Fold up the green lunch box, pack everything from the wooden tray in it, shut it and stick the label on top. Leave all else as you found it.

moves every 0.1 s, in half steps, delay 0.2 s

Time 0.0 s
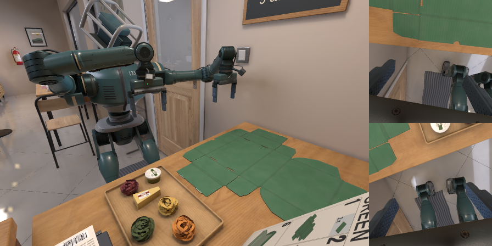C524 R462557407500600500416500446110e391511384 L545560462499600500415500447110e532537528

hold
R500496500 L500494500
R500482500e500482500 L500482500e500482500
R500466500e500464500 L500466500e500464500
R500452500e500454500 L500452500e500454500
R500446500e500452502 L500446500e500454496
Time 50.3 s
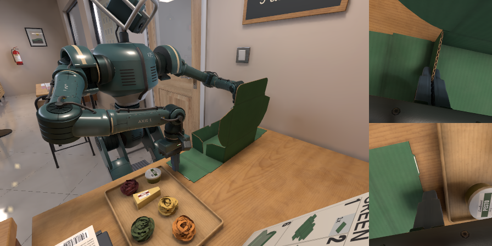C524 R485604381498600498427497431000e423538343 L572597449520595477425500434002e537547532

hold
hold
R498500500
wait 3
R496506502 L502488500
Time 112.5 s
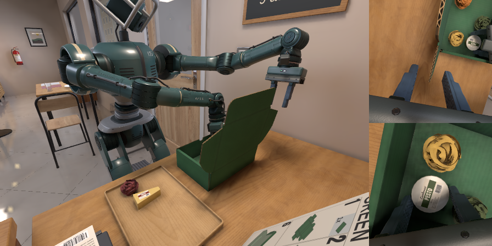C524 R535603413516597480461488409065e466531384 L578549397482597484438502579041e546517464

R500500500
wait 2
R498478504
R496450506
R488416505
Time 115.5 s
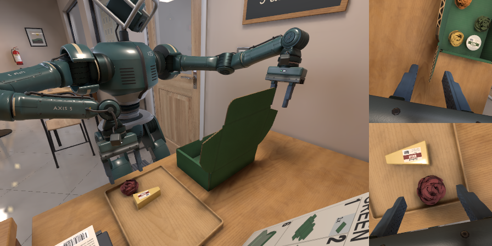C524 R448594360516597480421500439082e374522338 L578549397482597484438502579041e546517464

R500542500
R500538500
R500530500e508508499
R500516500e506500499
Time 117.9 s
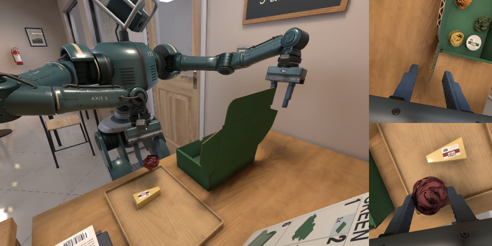C524 R469585370515597480412504453053e401521335 L578549396482597484438502579041e546517464

R592490548505530492500
R592496550505526492500
R592504550504524494500
R586518545504520494500
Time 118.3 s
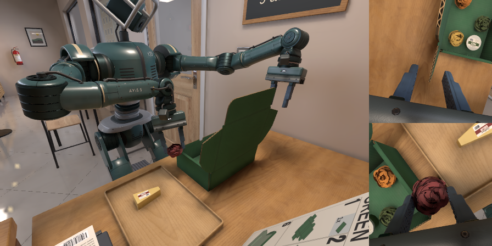C524 R488582380515597480403510477053e424522341 L578549396482597484438502579041e546517464

R566548530502514494500e559526543
R543578512500510496500e534534531
R522588498
R509580493
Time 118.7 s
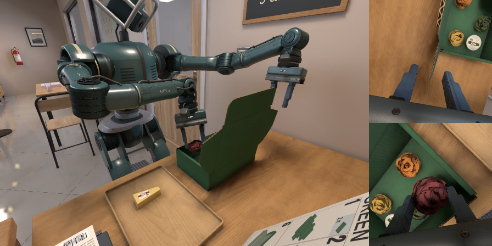C524 R506586390515597480401513492053e441527351 L578549397482597484438502579041e546517464

R502560494
R500542498500498500514
R500520498500500500511
R498506498500500500500
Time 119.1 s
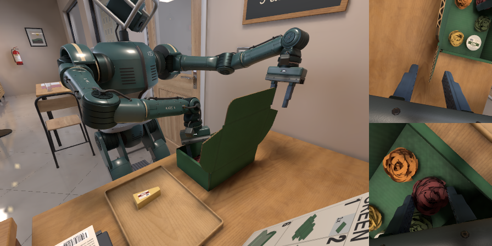C524 R509602389515597480401514494053e443535354 L578549396482597484438502579041e546517464

hold
hold
hold
R500500500
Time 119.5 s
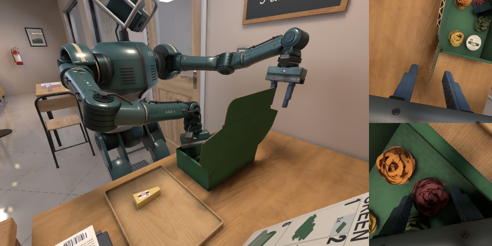C524 R509605389515597480401514494064e443536354 L578549397482597484438502579041e546517464

R500498500
R498480502
R498456506
R495426508e503460490
R489406507500494500500e497448484
R474412496498476500500e474448470
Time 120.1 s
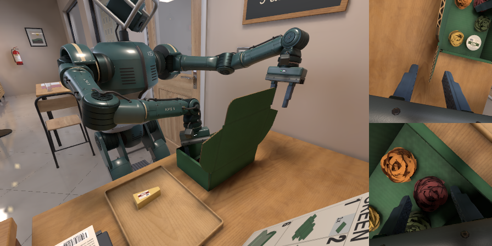C524 R509599390515597480401514494064e443532353 L578549396482597484438502579041e546517464

R459436481496456502500
R453464468494442501500
R449488462494436501500
R447500459494434501500
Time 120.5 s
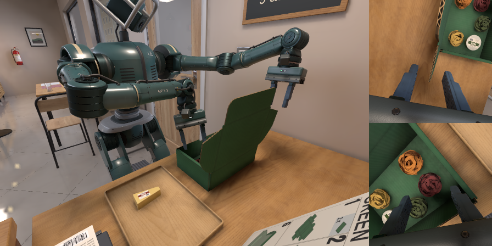C524 R504583388519596481404514477064e438524348 L578548397482597484438502579041e546517464

R449502460494432501500e415482465
R449502460494432501500
R449504460494434501500
R450510456494434501500
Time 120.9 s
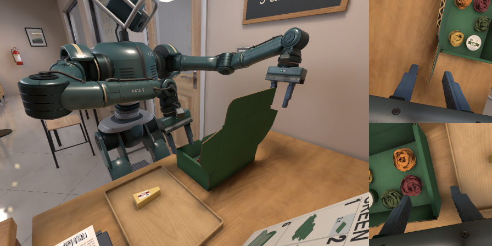C524 R493582380526596488426512434064e420521339 L578549396482597484438502579041e546517464

R452514452492434499500
R454518448492434501500
R454522446494434501500e430494500
R455526444494432501500
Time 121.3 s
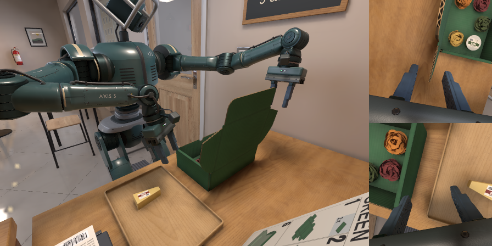C524 R482584371529596497466508406064e401519335 L578549396482597484438502579041e546517464

R455526442492432499500
R455526442492434501500
R456524446492436501500
R465520457494448501500
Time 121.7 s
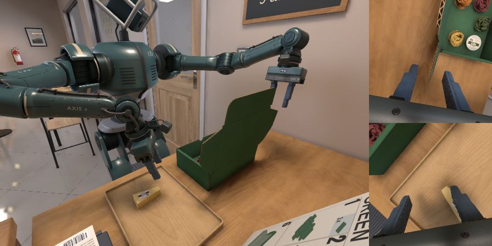C524 R472589359527596507514504401064e386519336 L578549397482597484438502579041e546517464

R474514470496464502500
R487506483498480500500
hold
hold
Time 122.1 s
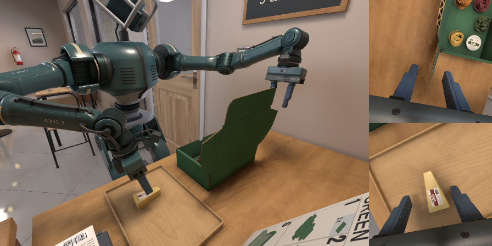C524 R465593350522597513550501413064e380520337 L578549396482597484438502579041e546517464

hold
R500514500
R500528500500498502483
R500540500500496502500
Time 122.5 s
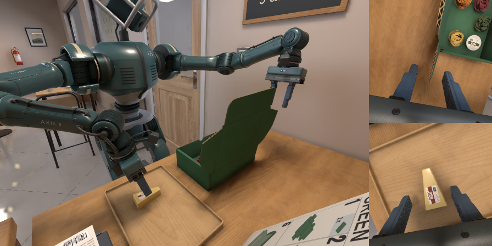C524 R464593349522597514553500415064e379520337 L578549397482597484438502579041e546517464

R500542498500494500500e510510499
R498538498e508506499
R500528500
R500516500
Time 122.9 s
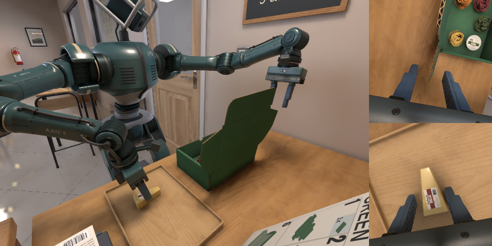C524 R464602349521597515555501417047e382523337 L578548396482597484438502579041e546517464

hold
hold
R500500500500500500488
hold
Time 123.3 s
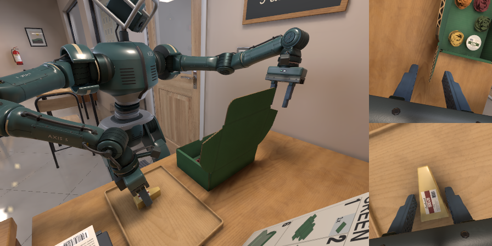C524 R464604349521597515556501417047e383523337 L578549397482597484438502579041e546517464

hold
R500500500500500500497
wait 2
R509482507
R521460516
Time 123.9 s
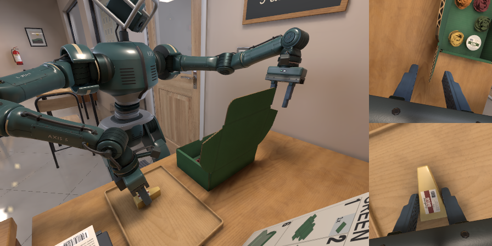C524 R464604349521597515556501417037e383523337 L578549396482597484438502579041e546517464

R536436525500506500500
R543426534500514500500
R553434539500534500500
R555452539500554500500
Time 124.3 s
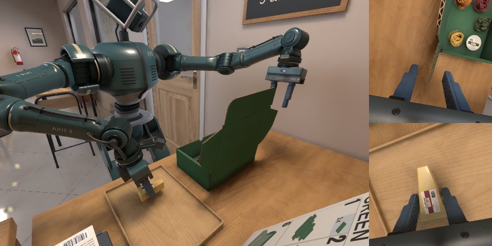C524 R468597352521597514554501416037e385521336 L578549396482597484438502579041e546517464

R553468537502564500500e554484497
R549476534502568500500e558484499
R549482534502570500500
R553482537502568500500
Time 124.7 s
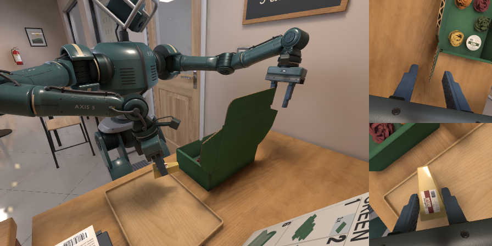C524 R481585360525597504516500401037e398517335 L578549396482597484438502579041e546517464

R565486542502564500500
R578490549500560500500
R586496555500552500500
R587498558500544500500e613498546
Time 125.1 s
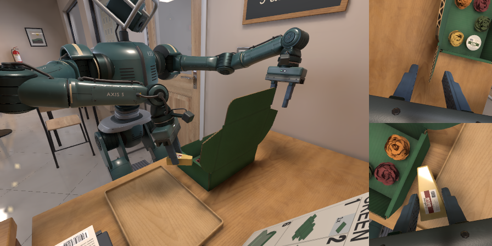C524 R493582369524597492468500405037e418517338 L578549396482597484438502579041e546517464

R590498556502540500500
R590500556500538500500
R588506556500538500500
R584514551500538498500
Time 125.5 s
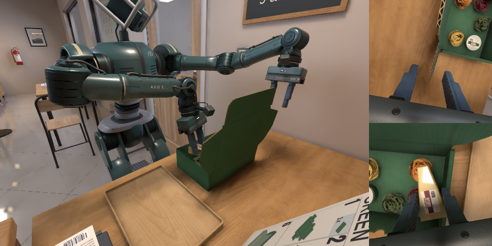C524 R510581379520597485442500418037e436517347 L578548396482597484438502579041e546517464

R565544536500528498500e563526566
R545576518500516498500e540538550
R524590500500508500500
R511582493
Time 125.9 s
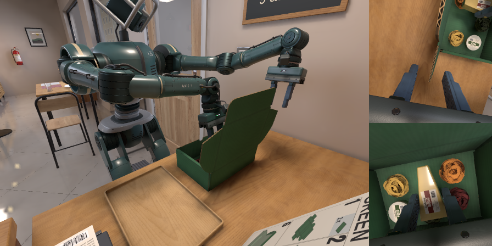C524 R527586390516597480423499436037e454521362 L578549397482597484438502579041e546517464

R503562492
R500542496500500498511
R500520498
R500508500
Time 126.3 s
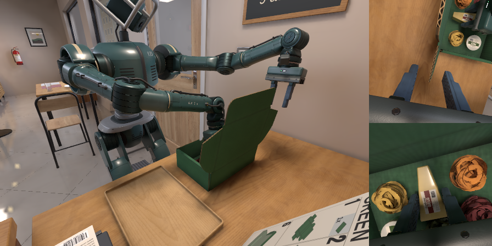C524 R531602390515597480421499439037e457530368 L578549396482597484438502579041e546517464

hold
hold
hold
hold
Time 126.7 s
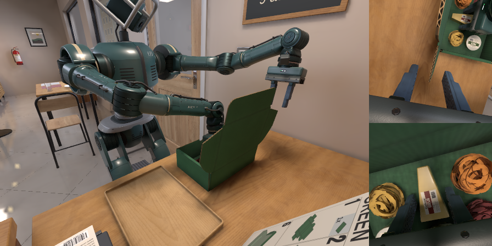C524 R531605390516597480421500439048e457532368 L578549397482597484438502579041e546517464

hold
R498498498
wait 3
R498482504
R495458508
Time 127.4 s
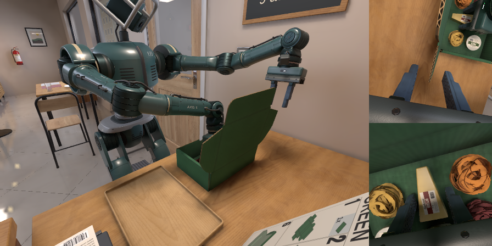C524 R530605389516597480421500439048e457532368 L578549396482597484438502579041e546517464

R491426511500498500500e497452484
R485404513500496500492
R476394500500482500500
R467398483500466500500
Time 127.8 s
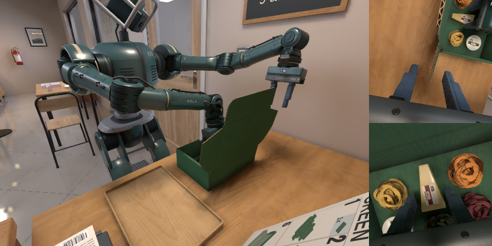C524 R529596391516597480421500439048e456527366 L578549396482597484438502579041e546517464

R461414463500450500500
R454432452500438500500
R452440446500434500500e421468439
R453440444500434500500e424470449
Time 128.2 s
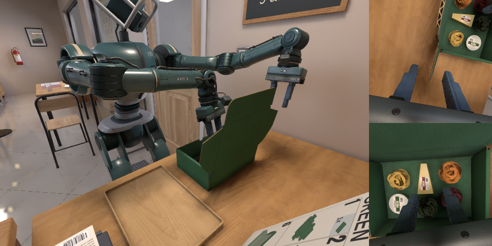C524 R522574386521597485442500419040e444514352 L578549397482597484438502579041e546517464

R452442446500434500500e421478455
R450444448498434500500
R450442446498432500500
R453444444498432502500
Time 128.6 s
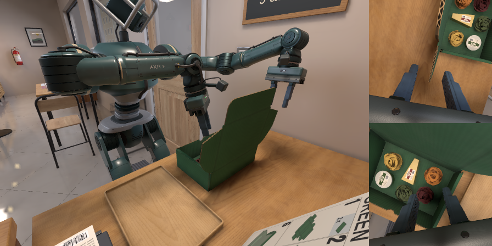C524 R513563376526597496481501402040e431510344 L578549397482597484438502579041e546517464

R470450433500434502500
R490458425500436500500
R519476419498448500500
R541492423498460500500
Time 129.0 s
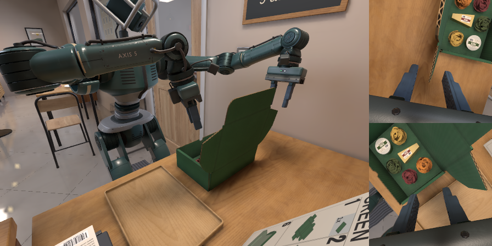C524 R504551364524597508530500404040e418508339 L578548397482597484438502579041e546517464

R543500441498472500500e545494518
R534500459498482500500
R518500477498490500500
hold
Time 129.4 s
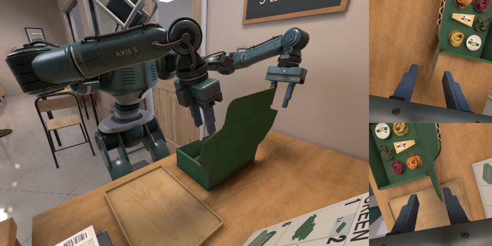C524 R511548347520597516559501419040e426508342 L578549397482597484438502579041e546517463

hold
hold
hold
R500506502508500505500 L500506500507500507500
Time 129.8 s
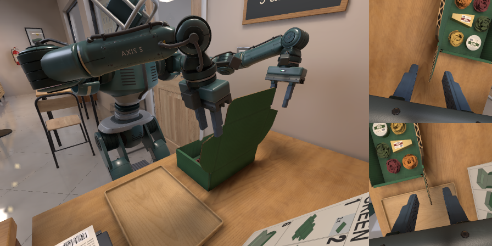C524 R512548345520597516562501421040e427508342 L578548396482597484438502579041e546517463

R498514504513500511500 L500510502515500513500
R498520504517500513487 L498512502519500516486
R494530505511500509500 L495526508513500511500
R491542511506500504480 L491540509506500504479
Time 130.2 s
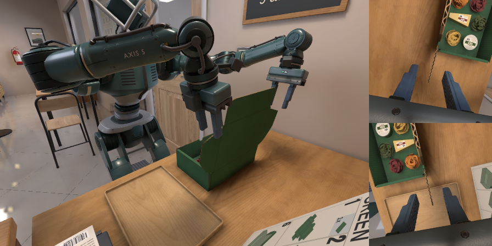C524 R512549346516596521561507421040e429508343 L578550397477597489438495579041e543514458

R489546513498500498500 L493548513498498500500
R491542515494500496500 L489542511494500496500
R493526509494500496500 L491526509494500496500
R498510504 L496510504
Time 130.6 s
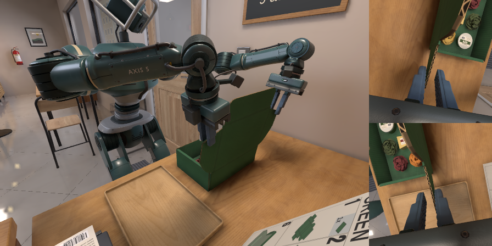C524 R510557348513596525561513422016e429513343 L576557398472596494439488578016e543518457

hold
R500500498500500500484 L500500500500500500484
hold
hold
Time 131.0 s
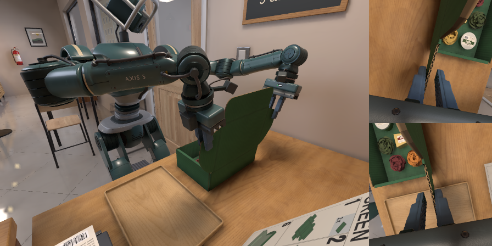C524 R509560349515596523561509422016e426515341 L575561400474596491438491578016e546523463

hold
hold
hold
R493498509496518500500 L493500507496482498500
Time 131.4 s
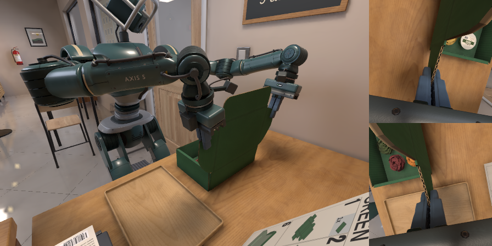C524 R509560349515596523561509422002e426515341 L575560400474596491438491578002e546523463

R488498519492536497500 L487500515495462494500e522528570
R484498529490552495500 L478500522491446491500e523540588
R483500535490564495500 L472502524489436491500e516542594
R485502539491570493500 L466504523487430493500e509544585
